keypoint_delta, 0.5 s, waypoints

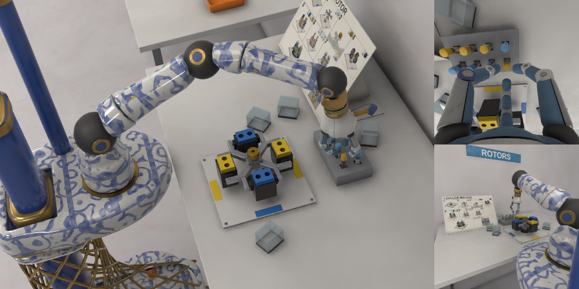R 185 1346 1209, 14 99 4, -34 8 -94, 26, tips 0 -21 147, 18 10 147, -18 10 146. Base. Camera 2358, -8 73 68, 99 11 0

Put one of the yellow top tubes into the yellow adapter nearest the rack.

R501525500500500488507498510t500507500i495496500m505497500 B500500500
